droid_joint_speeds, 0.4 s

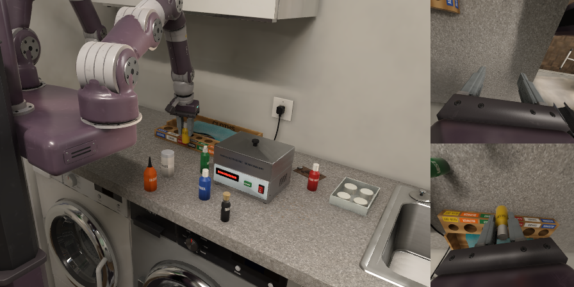R joints -19 64 -8 97 1 16 1, 522 -24 96, 17 6 -98, -32 95 1, 27. L joints 17 12 44 92 0 32 73, 403 294 194, 0 0 -100, -100 1 0, 70. Torso joints 902. Base. Camera -423 -793 579, 76 51 -40, 57 -82 5

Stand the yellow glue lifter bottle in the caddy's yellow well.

[0.25, 0.08, -0.05, -0.24, 0.00, 0.22, -0.04, 0.74, 0.00, 0.00, 0.00, 0.00, 0.00, 0.00, 0.00, 0.25, 0.000, 0.000, 0.000, 0.000]
